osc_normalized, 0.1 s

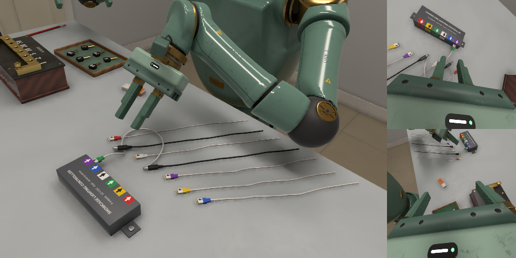R 471 -193 197, 20 74 -64, 98 -19 9, 110. L 589 124 83, 69 -1 -72, 19 -96 19, 28. Camera 870 523 442, -60 -51 -62, -69 72 7

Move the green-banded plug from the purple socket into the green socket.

[0.000, 0.000, 0.000, 0.000, 0.000, 0.000, -1.00, 0.038, -0.010, -0.037, 0.080, -0.040, -0.073, 0.49]
